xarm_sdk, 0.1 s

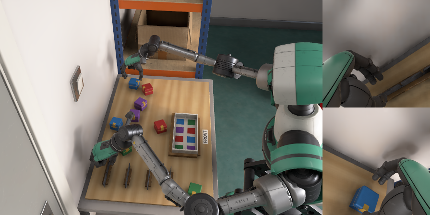R 745 -345 75, -1 0 -100, 100 -3 -1, 60, tips 15 10 124, 24 84 125, 6 84 125, -10 40 66, -22 39 59. L 694 158 71, 1 0 -100, -99 -15 -1, 24, tips 15 -27 125, 24 -66 126, 6 -67 125, -10 -40 66, -22 -39 60. Base. Camera 345 778 1016, 16 -70 -70, -97 -23 1
right.set_servo_cartesian([744.5, -344.7, 75.1, -179.6, 0.2, 88.3])
right.set_gripper_position(527)
right.move_thumb(15.1, 9.7, 124.3)
right.move_index(23.8, 84.2, 125.4)
right.move_middle(6.5, 84.3, 125.4)
right.move_ring(-10.3, 40.3, 66.0)
right.move_little(-21.7, 38.9, 59.2)
left.set_servo_cartesian([693.9, 157.9, 71.2, -179.5, -0.2, -81.1])
left.set_gripper_position(215)
left.move_thumb(15.3, -27.0, 124.5)
left.move_index(23.9, -65.9, 125.6)
left.move_middle(6.0, -66.5, 125.4)
left.move_ring(-9.9, -40.0, 66.5)
left.move_little(-21.7, -38.9, 60.0)
base.move(0.0, 0.0, 0.0)

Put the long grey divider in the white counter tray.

right.set_servo_cartesian([744.3, -345.1, 74.6, -179.6, 0.1, 88.2])
right.set_gripper_position(526)
right.move_thumb(15.1, 10.0, 124.3)
right.move_index(23.8, 83.7, 125.5)
right.move_middle(6.5, 84.2, 125.3)
right.move_ring(-10.2, 40.3, 66.3)
right.move_little(-21.5, 38.9, 59.1)
left.set_servo_cartesian([694.1, 157.4, 69.6, -179.5, -0.2, -81.1])
left.set_gripper_position(198)
left.move_thumb(15.3, -29.6, 124.5)
left.move_index(23.9, -63.5, 125.7)
left.move_middle(6.0, -64.0, 125.4)
left.move_ring(-10.0, -40.2, 66.5)
left.move_little(-21.4, -38.9, 60.4)
base.move(0.2, -0.1, 0.0)
